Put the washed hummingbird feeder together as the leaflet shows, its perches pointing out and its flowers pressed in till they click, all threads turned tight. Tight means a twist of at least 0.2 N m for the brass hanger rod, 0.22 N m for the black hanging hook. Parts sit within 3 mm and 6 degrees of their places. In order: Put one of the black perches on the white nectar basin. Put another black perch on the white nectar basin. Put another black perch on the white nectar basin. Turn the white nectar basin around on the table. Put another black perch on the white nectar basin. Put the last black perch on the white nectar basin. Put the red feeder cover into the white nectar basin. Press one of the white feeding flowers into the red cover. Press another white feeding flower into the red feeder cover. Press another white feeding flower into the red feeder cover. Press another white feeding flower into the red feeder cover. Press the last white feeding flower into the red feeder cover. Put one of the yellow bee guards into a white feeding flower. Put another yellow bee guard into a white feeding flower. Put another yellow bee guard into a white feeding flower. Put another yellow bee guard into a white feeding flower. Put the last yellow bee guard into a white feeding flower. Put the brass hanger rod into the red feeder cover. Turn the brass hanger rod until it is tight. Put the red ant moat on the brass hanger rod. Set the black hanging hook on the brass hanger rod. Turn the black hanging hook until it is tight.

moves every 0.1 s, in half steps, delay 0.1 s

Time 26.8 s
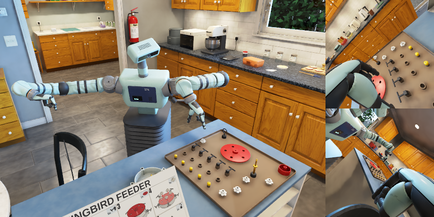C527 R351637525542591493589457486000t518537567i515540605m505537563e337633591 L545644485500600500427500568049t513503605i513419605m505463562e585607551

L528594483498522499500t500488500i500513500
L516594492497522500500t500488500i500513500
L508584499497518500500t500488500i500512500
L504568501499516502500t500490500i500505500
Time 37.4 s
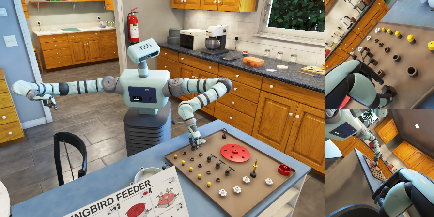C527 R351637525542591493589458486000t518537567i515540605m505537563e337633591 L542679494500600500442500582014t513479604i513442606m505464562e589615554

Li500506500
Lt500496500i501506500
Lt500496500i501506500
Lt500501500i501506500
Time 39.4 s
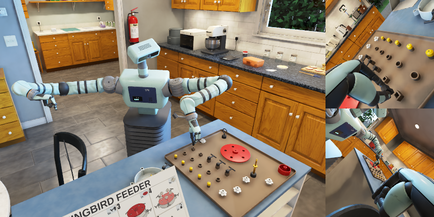C527 R351637525542591493589458486000t518537567i515540605m505537563e337633591 L541670493500600500458500591003t513473605i513452605m506462553e591612560

L484476485500536500500
L480478483500538500500
L482482481500538500500
L480486480499536502500
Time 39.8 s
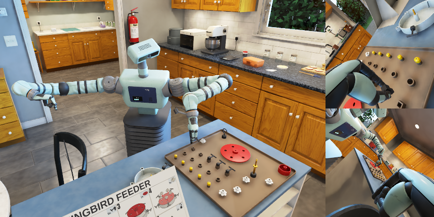C527 R351637525542591493589458486000t518537567i515540605m505537563e337633591 L537665489500600501486499599003t513473605i513452605m506462553e592612560

L479490482499536502500
L479492482499538502500
L477492480499538502500
L478494479500536500500
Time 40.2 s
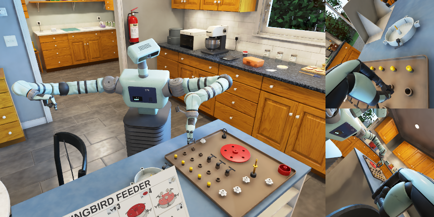C527 R351637525542591493589458486000t518537567i515540605m505537563e337633591 L532663484500600500515500599003t513473605i513452605m506462553e591613558

L477496480500536500500e488502476
L477496480499538502500
L479496482499534502500
L488498489498520499500
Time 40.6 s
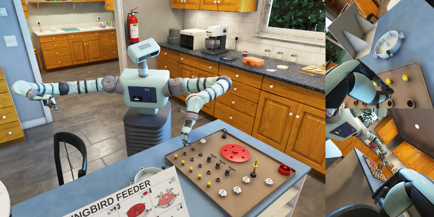C527 R351637525542591493589458486000t518537567i515540605m505537563e337633591 L526663479500600501544500590003t513473605i513452605m506462553e588614553

hold
L500496503499502502500
hold
hold
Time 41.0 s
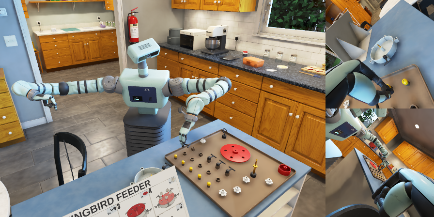C527 R351637525542591493589458486000t518537567i515540605m505537563e337633591 L526663478499600500547500588003t513473605i513452605m506462553e588614553

L502498501 B501500500
B507498500
B518496499
B530493499
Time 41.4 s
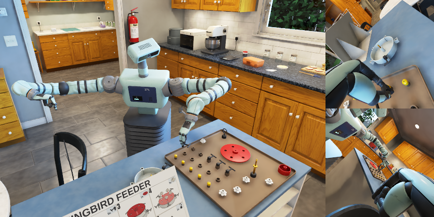C527 R351636524542591493590458486000t518537567i515540605m505537563e335633588 L525662477499600500547501588003t513473605i513452605m506462553e587614549

B540491498
B549489498
B554488498
B556487497
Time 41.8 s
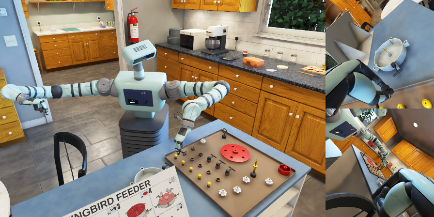C527 R343637505542591493589458485000t518537567i515540605m505537563e327633569 L517663457499600500548500588003t513473605i513452605m506462553e578614528

B554488497
B550489498
B543490498
Lt500491497m500500499 B534492499
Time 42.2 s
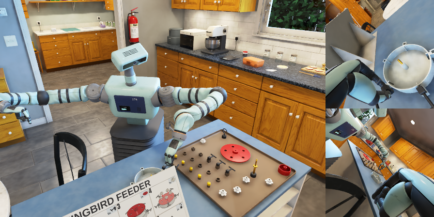C527 R332637484542591493589458485000t518537567i515540605m505537563e318633550 L506663435499600500548500588003t513473605i513452605m506462553e569614507

B523495499
hold
hold
hold
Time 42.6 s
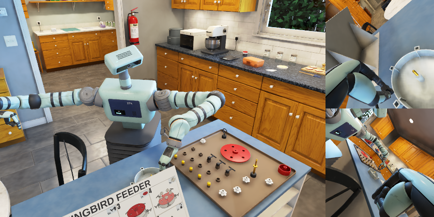C527 R329638477542591493589457484000t518537567i515540605m505537563e315633545 L502663427500600500549500587003t512473604i513452605m506462553e567614502

hold
hold
hold
hold
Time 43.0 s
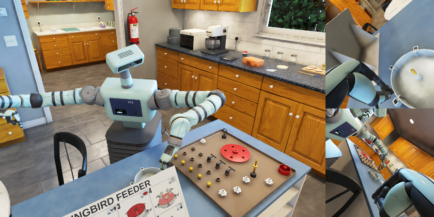C527 R329637478542591493589458484000t518537567i515540605m505537563e316633544 L503663428499600500549500587003t512473604i513452605m506462553e566614501

hold
hold
hold
L492498491500516500500
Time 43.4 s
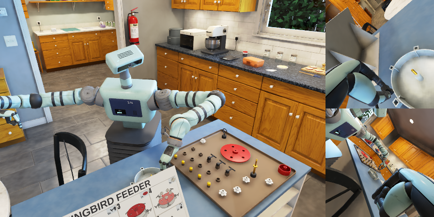C527 R329637478542591493589458485000t518537567i515540605m505537563e316633544 L503663428499600500549500587003t512473604i513452605m506462553e567614501

L482498484500530500500
L480498483500536500500
L480498483500536500500
L480498483499536502500
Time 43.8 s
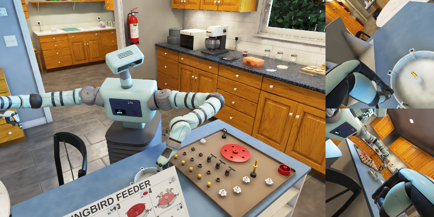C527 R329637478542591493589458484000t518537567i515540605m505537563e316633544 L499663425500600501567500575003t512473604i513452605m506462553e563617496

L480498483497536500500
L480500483498536499500
L479500484500536500500
L479502484500536500500
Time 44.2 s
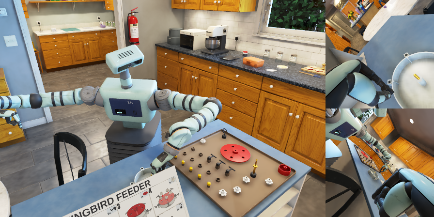C527 R329637478542591493589458484000t518537567i515540605m505537563e316633544 L495663420500600500585500553003t512473604i513452605m506462553e558621489

L480502483498534499500
L482504484498534499500
L482506484500536500500
L482510484500536500500
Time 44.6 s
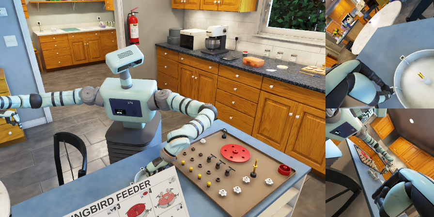C527 R329637478542591493589458484000t518537567i515540605m505537563e316633544 L490665416500600500597500525003t512473604i513452605m506462553e550625481

L482512487497536500500
L487516490498534499500
L492518494500532500500t502490497
L497510498500520500500
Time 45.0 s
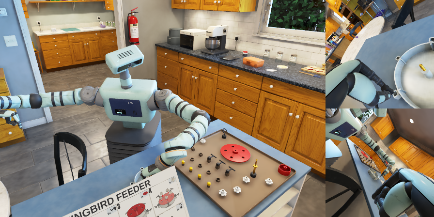C527 R329637478542591493589458484000t518537567i515540605m505537563e316633544 L486668413500600500600500501003t512473604i513452605m506462553e541630475

hold
L502498504
hold
hold
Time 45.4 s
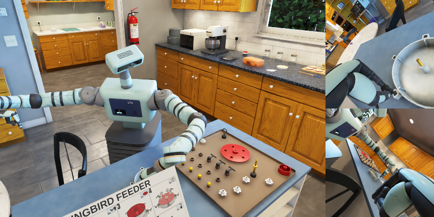C527 R329637478542591493589458485000t518537567i515540605m505537563e316633544 L486670413500600500600500495003t513473604i513452605m506462553e541630475

L502500501
L500504500497500500500
L499506502e497500500
L502506504499498502500
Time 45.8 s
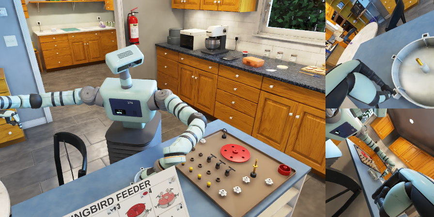C527 R329637478542591493589458484000t518537567i515540605m505537563e316633544 L486671412500600499600500495003t513473604i513452605m506462553e541630475

L502504504498498503500
L503506502
L502506501
L502504501
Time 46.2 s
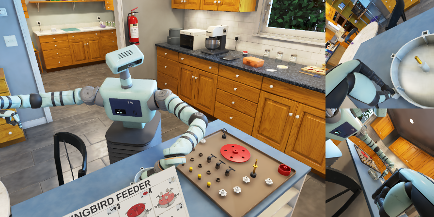C527 R329637478542591493589458485000t518537567i515540605m505537563e316633544 L486673412499600498600501496003t513473604i513452605m506462553e542631475

L500504503
L502504504
L502504504
L502506501
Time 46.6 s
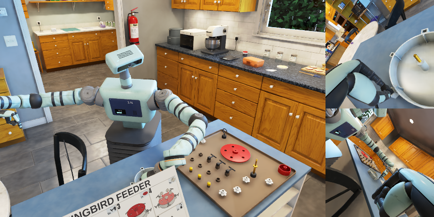C527 R329637478542591493589458485000t518537567i515540605m505537563e316633544 L486674413498600498600501496003t513473604i513452606m506462553e542632475

L502510501
L502498501
L502490501
hold
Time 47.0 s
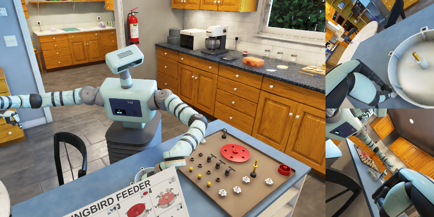C527 R329637478542591493589458484000t518537567i515540605m505537563e316633544 L486674412499600498600501496003t513473604i513452606m506462553e542632475

hold
hold
hold
hold
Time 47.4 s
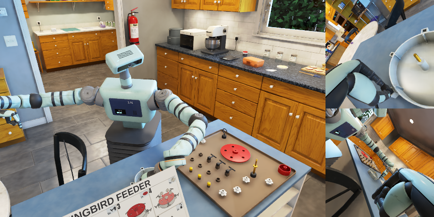C527 R329637478542591493589458485000t518537567i515540605m505537563e316633544 L486674412499600498600501496003t513473604i513452606m506462553e542632475

L500500503
L500502503
L502504504
L503506502
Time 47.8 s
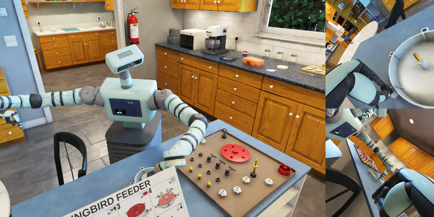C527 R329637478542591493589458485000t518537567i515540605m505537563e316633544 L486675412499600498600501496003t513473604i513452606m506462553e542632475

L502506501
L500506503
L500506503
L502504501
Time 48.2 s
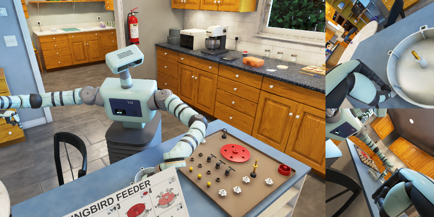C527 R329637478542591493589458484000t518537567i515540605m505537563e316633544 L486677412499600498600501496003t513473604i513452606m506462553e542633475

hold
L502500504
hold
hold
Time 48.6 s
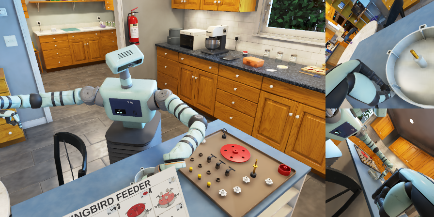C527 R329637478542591493589458485000t518537567i515540605m505537563e316633544 L486677412499600498600501496003t513473604i513452605m506462553e542633475

Lt501493498i501508497
L502498501t500497499i500503499
Lt500501500i500499500
L502494501t500501500i500499500
L500482503t500501500i500498500
L502470504500498500500t500502500i500498500
L504472505500486500500t500505500i499495500m500500501
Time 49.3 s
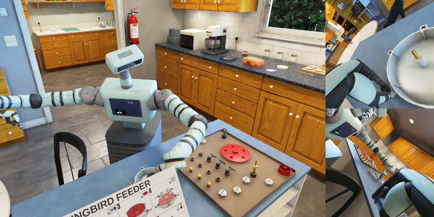C527 R329637478542591493589458484000t518537567i515540605m505537563e316633544 L486675412499600498600501496006t512475604i513450606m506462552e542632475

L504476508499474502500t500506500i499492500m500500502
L506482512500468503500t500503500m500501506
L509486514502464501500i500496500m500501504
L509488514500464500500i500499500m500501506
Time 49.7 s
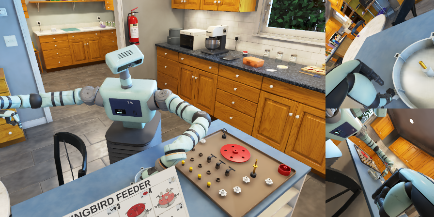C527 R329637478542591493589458485000t518537567i515540605m505537563e316633544 L487671414499600498599502517014t512479604i512442606m506463556e549629480

L508490516500464500500
L508492516502464501500m500500504
L510492517502464501500e520476520
L510494517500464500500
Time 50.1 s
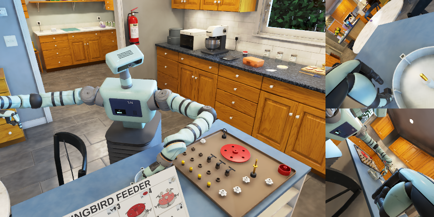C527 R329637478542591493589458485000t518537567i515540605m505537563e316633544 L488669417499600498590501543014t512479604i513442606m506464561e555624485

L510494517500464500500
L510496517500464500500
L508494516500464500500
L508494519502464501500
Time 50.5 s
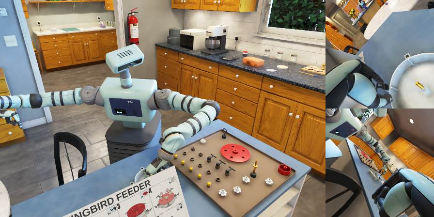C527 R329637478542591493589458484000t518537567i515540605m505537563e316632544 L490669420500600498574501567014t512479604i513442606m506464562e559619490

L508496519502464501500
L510496517500464500500
L510496517500464500500
L510494517502464501500
